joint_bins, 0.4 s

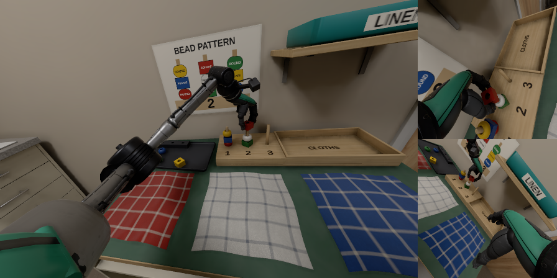R joints 99 55 -42 107 -90 92 -173, 515 -189 265, 9 0 -100, 74 67 7, 96, tips 15 -12 123, 21 106 124, 4 106 125, -13 107 122, -28 104 102. L joints 91 36 -47 77 62 -83 10, 691 203 134, -1 0 -100, -95 32 1, 30, tips 15 -23 124, 24 -67 126, 6 -68 125, -10 -43 56, -22 -41 51. Torso joints 141. Base. Head 32 17. Camera 201 49 380, 71 50 -50, 50 -85 -14

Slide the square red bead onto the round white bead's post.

128 128 128 128 128 128 128 255 128 128 128 128 128 128 128 128 128 128 128 128 128 128 128 119 130 127 132 126 135 129 41 128 128 128 128 128 128 128 128 128 128 128 128 128 128 128 128 128 128 128 128 128
